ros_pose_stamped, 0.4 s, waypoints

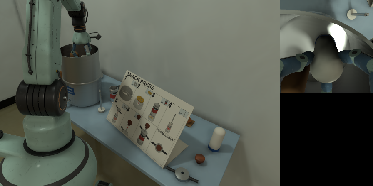R 443 108 287, -2 -4 -100, -99 14 1, 41, tips 0 -28 146, 26 14 146, -24 15 146. Base. Camera -447 -391 727, 81 16 -56, 22 -97 4
pose: {position: {x: 0.4434, y: 0.1077, z: 0.2870}, orientation: {x: 0.654, y: -0.756, z: 0.010, w: 0.021}}
gripper: {position: 0.0414}
thumb: {thumb_x: 0.0000, thumb_y: -0.0284, thumb_z: 0.1458}
index: {index_x: 0.0257, index_y: 0.0140, index_z: 0.1460}
middle: {middle_x: -0.0244, middle_y: 0.0148, middle_z: 0.1460}
base: {forward: 0.0000, left: 0.0000, turn_left: 0.000}

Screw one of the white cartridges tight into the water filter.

pose: {position: {x: 0.4430, y: 0.1085, z: 0.2854}, orientation: {x: 0.249, y: -0.968, z: 0.019, w: 0.010}}
gripper: {position: 0.0269}
thumb: {thumb_x: 0.0000, thumb_y: -0.0013, thumb_z: 0.1328}
index: {index_x: -0.0080, index_y: -0.0063, index_z: 0.1241}
middle: {middle_x: 0.0091, middle_y: -0.0063, middle_z: 0.1233}
base: {forward: -0.0003, left: -0.0006, turn_left: 0.000}
